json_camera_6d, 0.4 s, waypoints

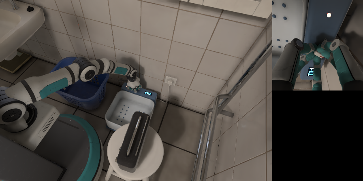R -8 -17 1446, 12 47 88, 88 -45 12, 13, tips 0 -15 143, 11 -5 141, 12 7 143, -9 10 143, -13 -3 143. Camera 1376, 0 -56 -83
{"arm": {"position": [-0.008, -0.017, 1.446], "rotation": [-0.451, -0.760, 0.467, 0.884, -0.452, 0.119], "gripper": 0.013, "thumb": [0.000, -0.015, 0.143], "index": [0.011, -0.005, 0.141], "middle": [0.012, 0.007, 0.143], "ring": [-0.009, 0.010, 0.143], "little": [-0.013, -0.003, 0.143]}}

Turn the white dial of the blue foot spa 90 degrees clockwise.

{"arm": {"position": [-0.008, -0.018, 1.445], "rotation": [-0.452, -0.762, 0.464, 0.884, -0.452, 0.119], "gripper": 0.055, "thumb": [0.000, -0.034, 0.147], "index": [0.034, -0.010, 0.146], "middle": [0.021, 0.031, 0.147], "ring": [-0.020, 0.028, 0.147], "little": [-0.033, -0.010, 0.147]}}
